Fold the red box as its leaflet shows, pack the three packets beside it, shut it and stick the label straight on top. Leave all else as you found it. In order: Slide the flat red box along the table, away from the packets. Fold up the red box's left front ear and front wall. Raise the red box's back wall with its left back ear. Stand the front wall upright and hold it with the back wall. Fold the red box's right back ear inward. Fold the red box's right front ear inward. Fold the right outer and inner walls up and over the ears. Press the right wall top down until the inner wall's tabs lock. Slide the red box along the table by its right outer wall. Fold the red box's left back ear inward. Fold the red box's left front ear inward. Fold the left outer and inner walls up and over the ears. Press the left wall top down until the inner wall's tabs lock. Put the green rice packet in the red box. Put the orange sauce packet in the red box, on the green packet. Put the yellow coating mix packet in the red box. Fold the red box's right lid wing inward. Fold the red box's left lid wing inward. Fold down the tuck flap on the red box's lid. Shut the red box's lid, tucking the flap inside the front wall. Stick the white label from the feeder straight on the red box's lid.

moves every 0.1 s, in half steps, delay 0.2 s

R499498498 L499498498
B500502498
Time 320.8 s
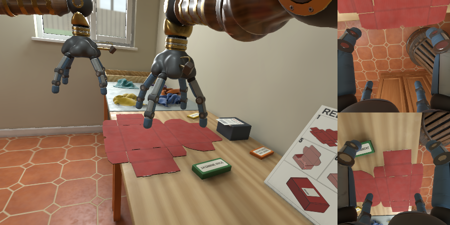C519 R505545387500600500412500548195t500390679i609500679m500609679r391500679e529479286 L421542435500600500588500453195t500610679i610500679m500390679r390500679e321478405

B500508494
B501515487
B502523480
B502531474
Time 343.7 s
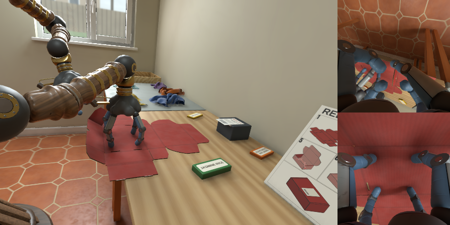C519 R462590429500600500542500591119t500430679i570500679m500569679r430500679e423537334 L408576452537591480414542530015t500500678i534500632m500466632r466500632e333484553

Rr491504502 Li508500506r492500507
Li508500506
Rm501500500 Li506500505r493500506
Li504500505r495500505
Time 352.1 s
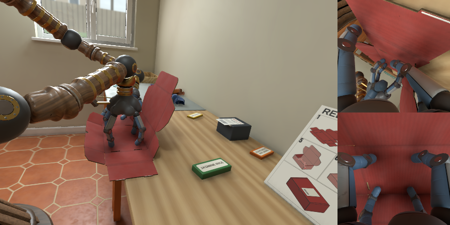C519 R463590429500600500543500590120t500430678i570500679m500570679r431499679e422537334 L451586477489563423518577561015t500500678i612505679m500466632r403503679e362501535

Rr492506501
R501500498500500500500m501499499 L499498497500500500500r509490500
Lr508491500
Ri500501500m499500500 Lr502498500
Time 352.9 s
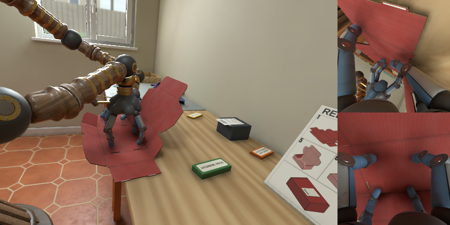C519 R463589429500600500543500590120t500430678i570501679m500570679r425504680e422538334 L451586477489563423517577561015t500500678i612505679m500466632r409497679e362501535

R498524495r502498500 L498494499499506496500r491505497
R498526495i499498500r503497500 L498496499r497498499
R498524495499498502500r504497500 Lr507490501
Ri498498501r505496500 Lr514490503
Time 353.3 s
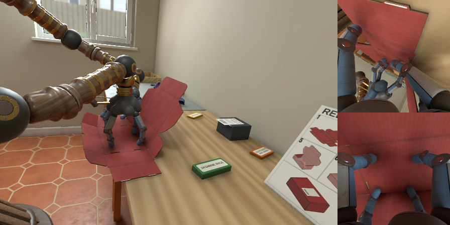C519 R463590429501600501542499591120t500430678i571502678m500570679r425503679e421538334 L450585477488563423520577560015t500500678i612505679m500466632r396508677e363501535

R497524497t500500501r506496501 Lr516489503
Ri498497502r507495501 L499498497501502498500r515490502
Rr503496501 Lr511492502
Rt500504500i494498501m500495500r507497500 Lr507496502
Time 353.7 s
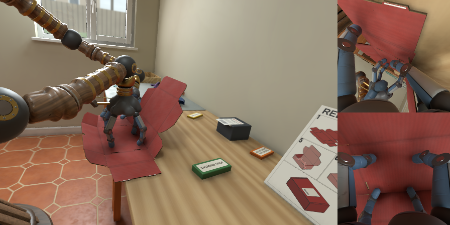C519 R463590429501600501542499591120t500430678i571501678m500569679r425502678e422538334 L451586477488563423520577560015t500500678i612505679m500466632r408498679e363501535

Rt500508499i489499500m500490499r512498500 Lr502501501
Rt500511499i484499499m500485499r516498499 Lr496506500
Rt500509499i485499499m500488499 L499500496r491510498
R499522496500504500500t500502500i488498500m500498500r514498500 L507500498500504500500r489510497
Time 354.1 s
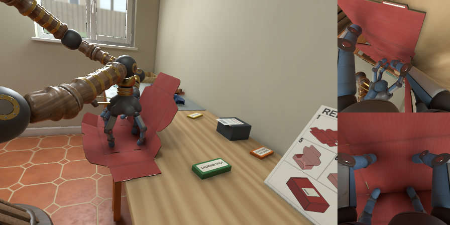C519 R463590429500600500542499591112t500433678i571501678m500565678r426502678e422538334 L451585477488563423521577560015t500500678i612505679m500466632r410496680e363501535

R503520497500508500500t500499501i495499501m500503501r508498501 L516500502500508500500r488508496
R504520499500510500500t500497501i500500501m499505501r502499501 L521498501502510501500r492502497
R506518500500510500500t500497500i501501501m498507501r500498501 L521498501502510501500r499494499
R506518500500512500500t500497500i501503501m498508501r498499501 L523498502503508499500r507490501
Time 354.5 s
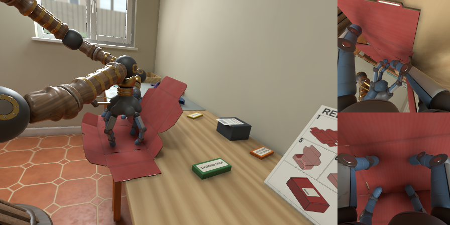C519 R463590429500600500545500589102t500436678i564498678m502559677r435501677e422537335 L453586477485563423523578559015t500500678i612505679m500466632r398508677e368501532

R506516500502512501500t500497500i502503501r497499501 L518498502503508499500r514490503
R503520499t500497500m499508501 L501498498502502501500r515489503
R499522497500502500500i502503501 L482496491504496501500r513491502e482496515
Ri502503501r495499502 L472496490506494502500r508496502e469496523
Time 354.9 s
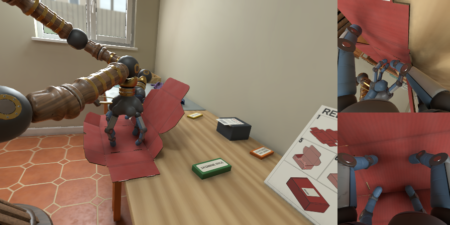C519 R465590429500600500550500586109t500433678i566497678m501562677r436501677e422537336 L456585478481563425525577558015t500500678i612505679m500466632r408497679e374500529

Rt500498501 L472496490504494501500r505503503e469498521
R499522497 L481500493r502510503e481502510
Lr501511502
Ri503503501m499506501 Lr500511500
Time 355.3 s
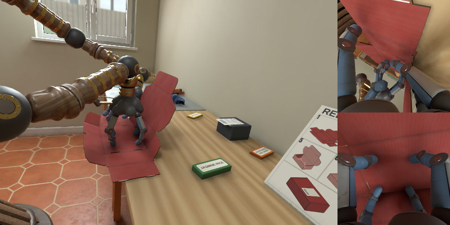C519 R465590429500600500550500587110t500434678i566497677m501563677r436501677e422537336 L452585477484565425522576561015t500500678i612505679m500466632r407496680e367499534

Lr500506498
Lr496500497
Lr495491497
Lr495490496
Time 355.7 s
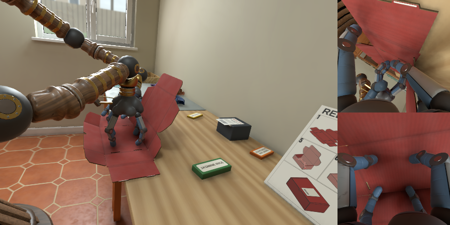C519 R465590429500600500550500587110t500434678i566497677m501563677r436501677e422537336 L451585477483564425522576561015t500500678i612505679m500466632r406508680e367499534

R501522498500506500500 L507498498502504501500r497490497
R503520499500508500500 L515498499502506501500r500490499
R504518499502510501500t500498500 L519498500501508498500r504491502
R507516498502510501500 L516498502501508498500r505495504
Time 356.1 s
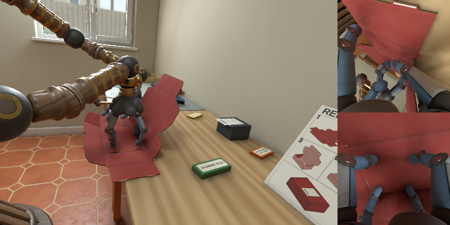C519 R465590429500600500552500586111t500433679i566496677m502563677r437501677e422537336 L453585477481564426523576561015t500500678i612505679m500466632r401497676e370499532

R501518498500506500500 L503498499501502498500r505503504
R497518497500500500500 L489498494503496499500r506509504
R493520495500496500500 L483498494503494499500r507511503
R493520495500496500500 L484498497500494500500r507511502
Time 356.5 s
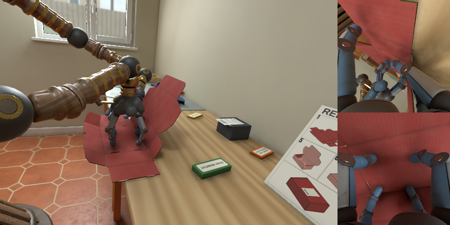C519 R466590429500600500554500584114t500431678i568497678m501565678r437501677e422538336 L454585477480564426524576560015t500500678i612505679m500466632r404495679e371499532

L491500497r504508499
Lr498501497
Lr494493497
Lr494489497
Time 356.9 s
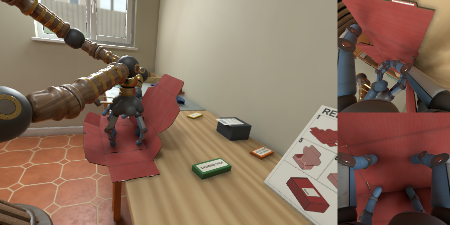C519 R465590429500600500552500585115t500432678i567500677m499567678r434501678e422538336 L452585477483565426522576561015t500500678i612505679m500466632r410509681e368500533

Rm501491501 Lr492490496
Rm501494502 L499498497501500498500r493490497
Lr496490499
R496522494499498502500m501495502 Lr502493502
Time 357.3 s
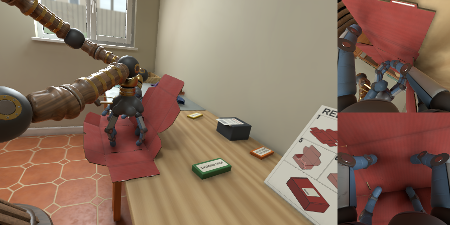C519 R465590429501600500552499585114t500432678i567499678m499566678r434500678e422538336 L452585477483564425521576561015t500500678i612505679m500466632r401498676e367500533

Lr505498504
L501498496r505504504
Lr507509504
Lr512511503
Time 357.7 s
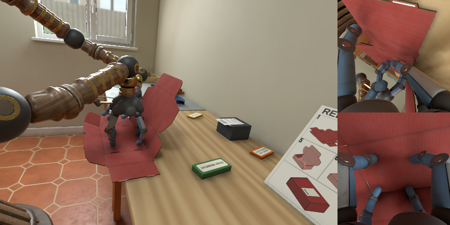C519 R465590429501600501552499585114t500432678i567499678m499566679r434500678e421538335 L452585477483564425521576561015t500500678i612505679m500466632r400495678e367500533

Lr513511502
Lr507506500
Lr499498498
Lr494489497
